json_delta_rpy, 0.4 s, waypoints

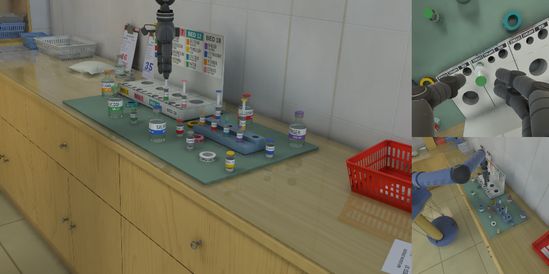R 510 -743 169, 4 0 -100, 95 31 3, 48, tips 0 -36 177, 15 34 178, -15 35 178. Base. Camera -1156 -1157 544, 93 14 -34, 17 -99 4

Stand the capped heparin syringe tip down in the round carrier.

{"arm": {"position": {"x": -39.4, "y": -67.5, "z": 50.0}, "rotation": {"roll": 0.5, "pitch": 0.1, "yaw": 0.0}, "grip": 0.32, "thumb": {"thumb_x": 0.0, "thumb_y": -0.1, "thumb_z": 0.0}, "middle": {"middle_x": 0.0, "middle_y": 0.9, "middle_z": -0.1}}, "base": {"forward": 0.3, "left": 0.7, "turn_left": 0.1}}
